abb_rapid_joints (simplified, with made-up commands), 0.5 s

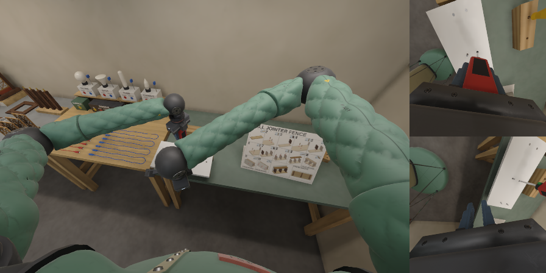R joints 87 11 -108 134 62 -88 13, 420 113 313, 26 0 -97, 89 39 24, 18. L joints 61 47 -74 117 -115 92 122, 677 166 285, 10 -1 -100, 81 -58 8, 42. Torso joints 911. Base. Camera 143 9 869, 67 4 -74, 7 -100 0
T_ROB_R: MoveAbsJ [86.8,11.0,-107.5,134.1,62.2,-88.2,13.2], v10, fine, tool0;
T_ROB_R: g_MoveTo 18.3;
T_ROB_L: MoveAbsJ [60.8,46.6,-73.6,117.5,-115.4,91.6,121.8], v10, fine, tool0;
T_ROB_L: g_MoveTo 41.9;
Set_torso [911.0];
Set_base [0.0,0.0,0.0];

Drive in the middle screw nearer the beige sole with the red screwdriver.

T_ROB_R: MoveAbsJ [86.8,11.1,-107.5,133.9,62.3,-88.0,12.9], v10, fine, tool0;
T_ROB_L: MoveAbsJ [60.5,46.5,-74.6,116.6,-116.0,90.3,121.4], v20, fine, tool0;
T_ROB_L: g_MoveTo 32.4;
